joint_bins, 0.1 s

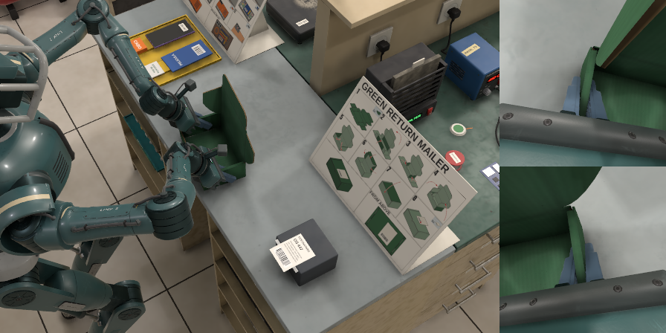R joints 106 27 -125 109 50 -58 100, 539 -107 883, 63 0 -78, 1 -100 0, 9. L joints 98 28 -113 109 47 -68 97, 539 88 895, 66 0 -75, 2 -100 1, 10. Torso joints 350. Base. Camera 247 -1022 2278, 21 54 -82, 93 -38 -1

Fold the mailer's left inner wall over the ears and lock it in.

128 128 128 128 128 128 128 10 128 128 128 128 128 127 128 11 128 128 128 128
